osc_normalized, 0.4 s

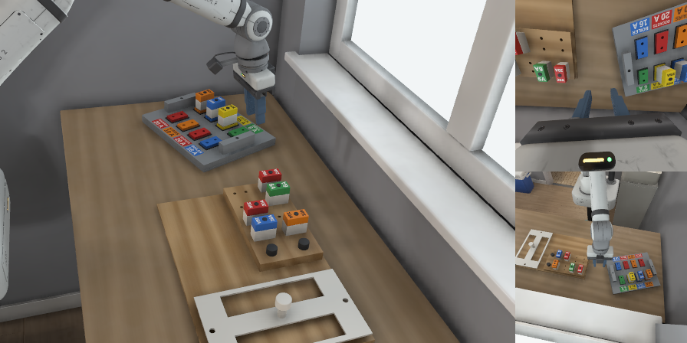R 709 200 163, 13 3 -99, -16 99 1, 35. Camera 309 -837 776, 31 76 -57, 94 -32 7

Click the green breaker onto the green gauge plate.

[0.015, -0.571, -0.091, -0.012, 0.034, -0.153, 0.36]
